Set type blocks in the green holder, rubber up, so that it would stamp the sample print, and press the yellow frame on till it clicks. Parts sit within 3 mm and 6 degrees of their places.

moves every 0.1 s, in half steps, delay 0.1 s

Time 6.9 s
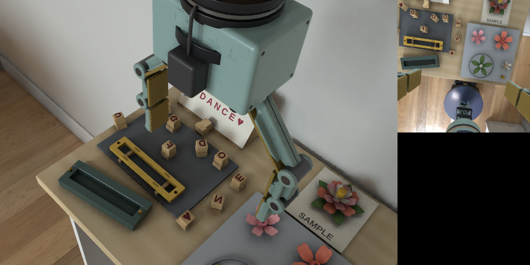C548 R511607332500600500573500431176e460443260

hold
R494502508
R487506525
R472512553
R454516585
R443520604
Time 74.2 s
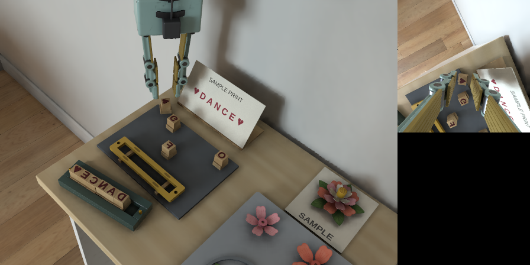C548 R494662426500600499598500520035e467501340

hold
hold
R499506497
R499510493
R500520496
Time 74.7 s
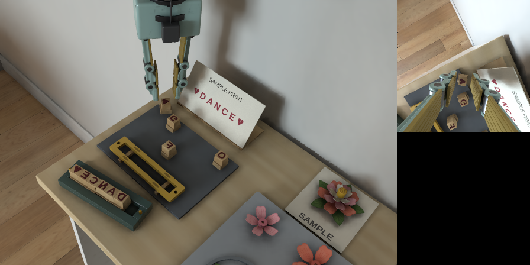C548 R494662425500600500598500520035e467501340

R501524498
R500524500
R500516500500502500475
R500508500
hold
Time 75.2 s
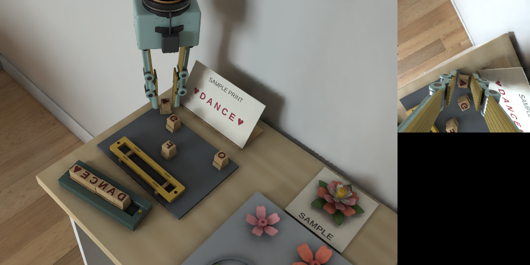C548 R494668425500600500598500519035e467504342

hold
hold
hold
R500498500
R500486500
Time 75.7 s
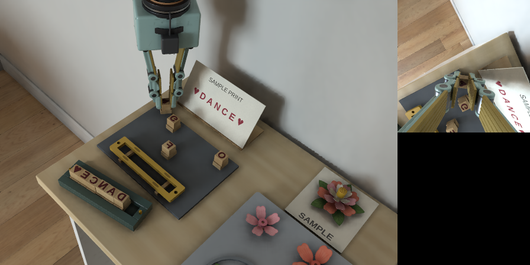C548 R494668425500600500598500519019e467504342

R500472500
R500454500
R499446497499502502500
R498452486497512501500
R495472472497528501500
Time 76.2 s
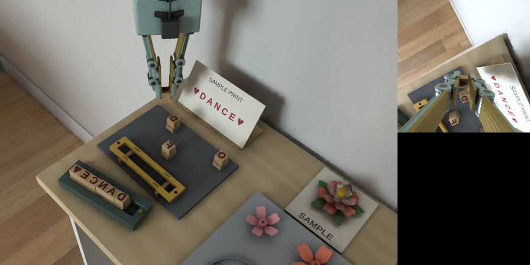C548 R493656424500600500599500515019e466497337

R491490446500552500500
R488496423500572500500
R487498411499580502500
R487500411497580503500
R488498414495580502500
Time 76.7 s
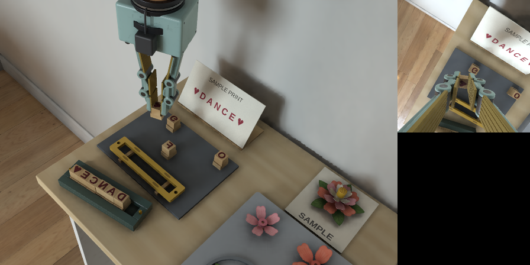C548 R490655404500600502587501452019e465484326

R487498416495582502500
R485500415495582502500
R486500413496580500500
R488500414497580501500
R488500414497582503500
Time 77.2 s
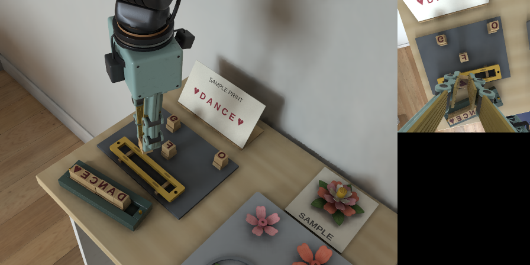C548 R487655382501600502535501406019e464476317

R488500414497582503500
R486500413495580502500
R485500415496580500500
R490502434496564500500
R493502456497542501500
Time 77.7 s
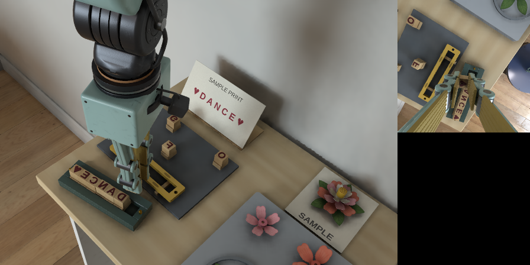C548 R483655359501600502460502409019e463467307

R497512477497520503500
R501522494497506501500
R501518503
R499506502
hold
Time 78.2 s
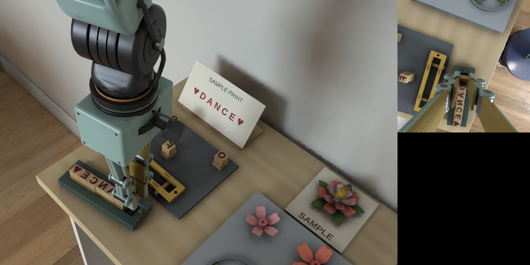C548 R483659355500600500448500415019e464468307

hold
hold
R500502500
R500504500
R502508501
R500510500
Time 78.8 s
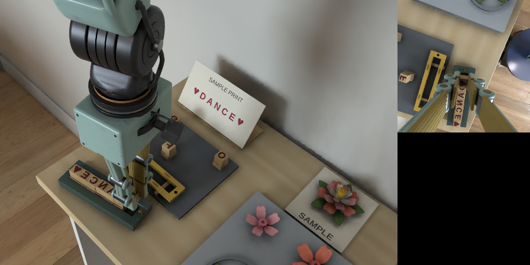C548 R483659355500600500448500415019e464468307

R500510500
R498510499
R500512500
R499512502
R499510502
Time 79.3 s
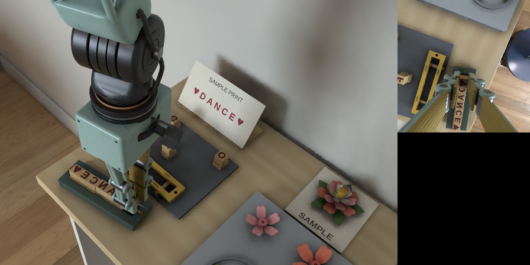C548 R483662355500600500448500415019e465470310

R500510500
R500512500
R500512500
R500510500
R500510500
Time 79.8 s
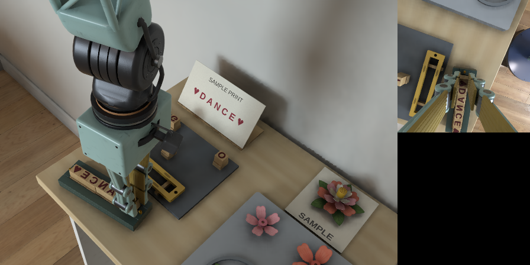C548 R483666355500600500448500415019e466472312

R500510500
R500510500
R500506500
R500506500
hold
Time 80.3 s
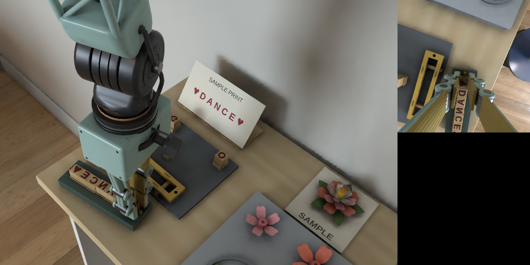C548 R483668355500600500448500415019e467474314

hold
R500500500
hold
hold
hold
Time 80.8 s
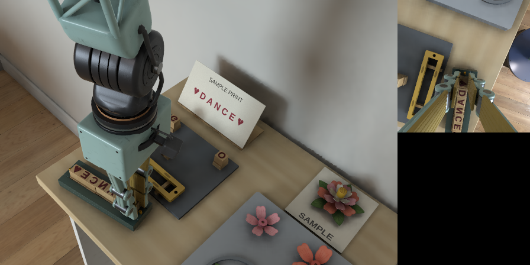C548 R483668355500600500448500415019e466474314

R500500500500500500513
hold
hold
hold
hold
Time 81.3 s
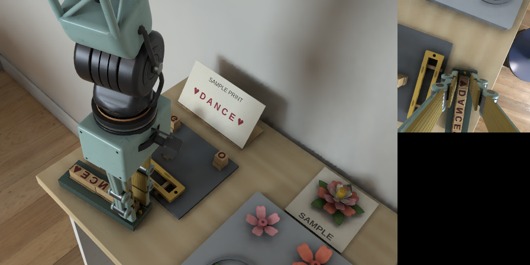C548 R483668355500600500448500415032e467474314

hold
R500498500
R500488500
R500472500
R500454500
R502448510500502500520
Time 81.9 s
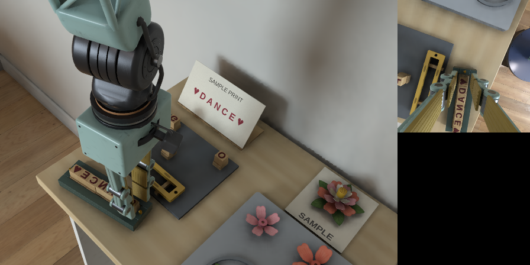C548 R483663355500600500448500415032e466471312

R508466552500512500500
R512490595497522501500
R514506616497528501500
R513508604500524500500
R508516561503514499500
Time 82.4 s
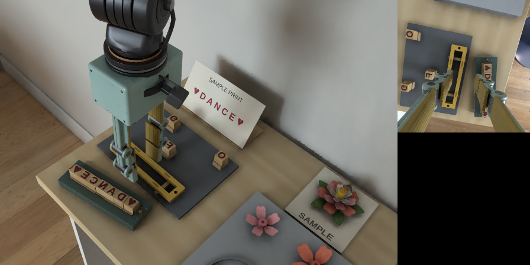C548 R486658377500600499433499426052e464475316

R504522521
R500516500
hold
hold
hold
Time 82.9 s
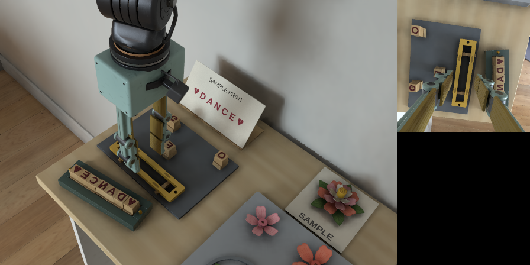C548 R486661379500600500431500427052e464477319

R501516503
R504530502
R502534501
R501528498
R500522500
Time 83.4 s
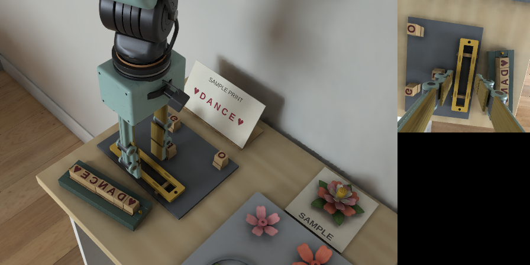C548 R486666380500600500431500427052e466480322

R500516500500500500500
hold
R500502500
R500500500500500500478
hold
hold
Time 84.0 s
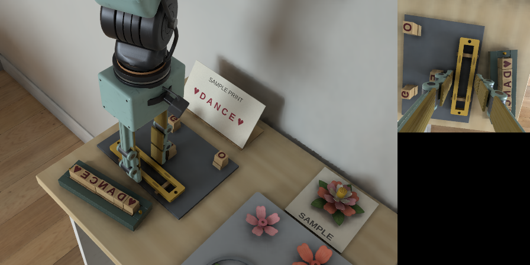C548 R486669380500600500431500427049e466483324

hold
hold
hold
R500498500
R500488500
R500472500
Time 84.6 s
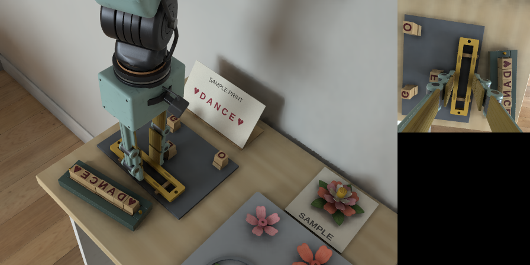C548 R486669380500600500431500427041e466482323

R500454500
R493444495500498500500
R463462470500488500500
R430484445500478500500
R414498431498474499500
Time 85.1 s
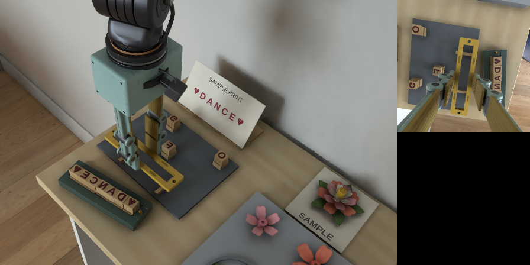C548 R481659375500600501436501423041e460472315

R420500434497476501500
R450512460497486503500
R484522486
R500518500
hold
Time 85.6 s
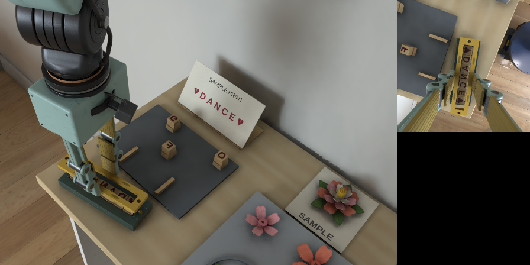C548 R467660364502600501447502415041e453470313

R502498501
hold
hold
hold
R500502500
R498504499
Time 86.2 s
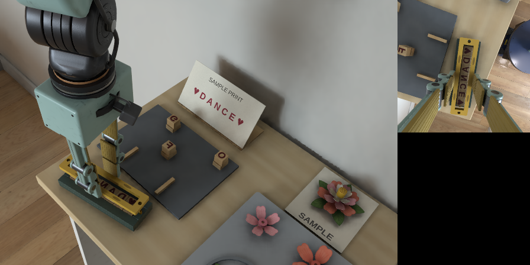C548 R467661364500600500447500415041e454471314

R498506499
R500506500
R500510500
R500512500
R500512500
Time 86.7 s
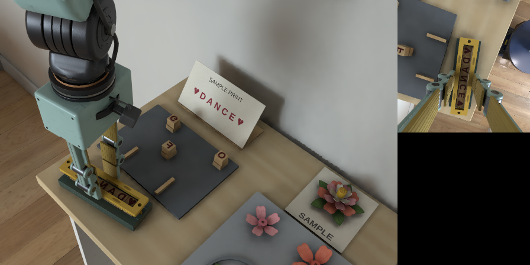C548 R467663364500600500447500415041e454472316

R500510500
R500510500
R500510500
R500510500
R500510500
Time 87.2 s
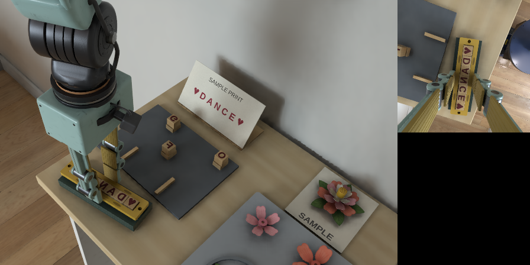C548 R467666364500600500447500415041e455474318

R500506500
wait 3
R500502500
R500506500
R500508500
R500512500
R500516500
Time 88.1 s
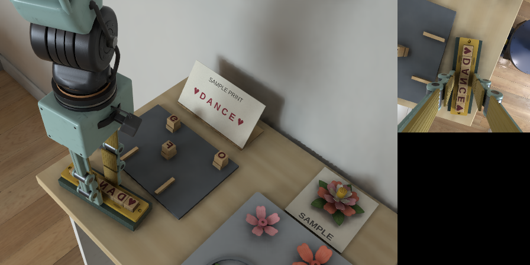C548 R467667364500600500447500415041e455475319

R500518500
R500500500
hold
hold
hold
hold
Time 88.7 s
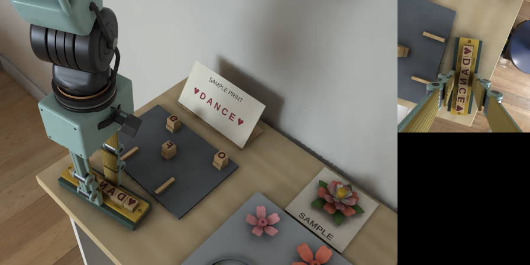C548 R467668364500600500447500415041e455475319

hold
hold
R500496500
R500494500
hold
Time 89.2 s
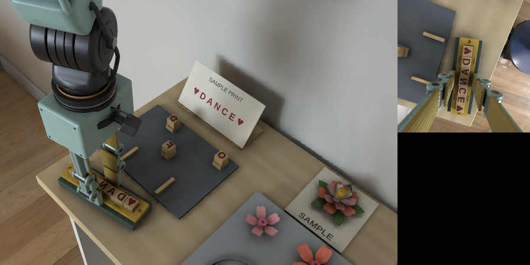C548 R467668364500600500447500415041e455475319

hold
hold
R500496500
R500498500500498500517
hold
hold
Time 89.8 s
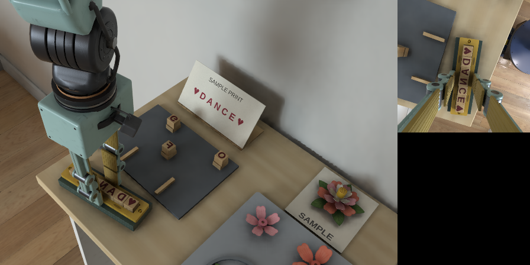C548 R467668364500600500447500415041e455475319

R500500500
R500500500
R500486500
R500470500
R500450500
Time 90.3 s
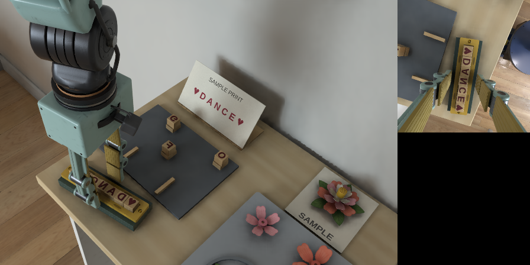C548 R467666364500600500448500415058e455474318

R500438500
R500428500
R500426500
R500436500
R498454499
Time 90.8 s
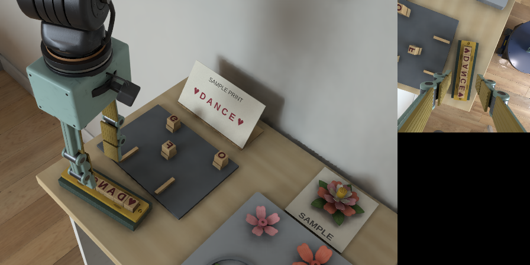C548 R467649364501600501448501415058e451463305

R500478500
R500494500
hold
hold
hold
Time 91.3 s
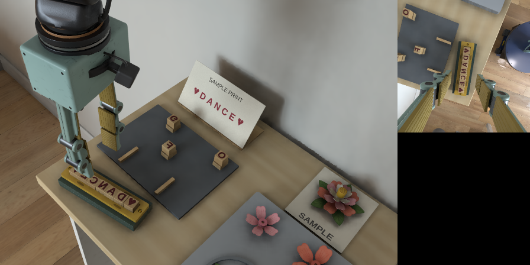C548 R467643364500600500448500415058e450460301

hold
hold
hold
hold
hold
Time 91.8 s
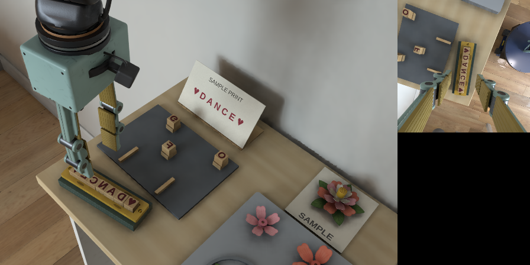C548 R467643364500600500448500415058e450460301

hold
hold
hold
hold
hold
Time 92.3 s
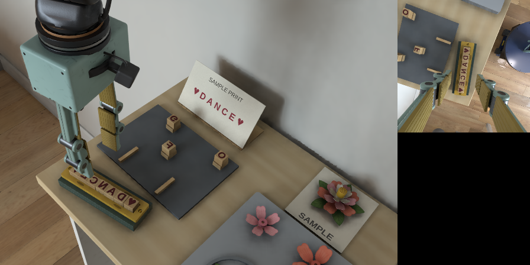C548 R467643364500600500448500415058e450460301

done
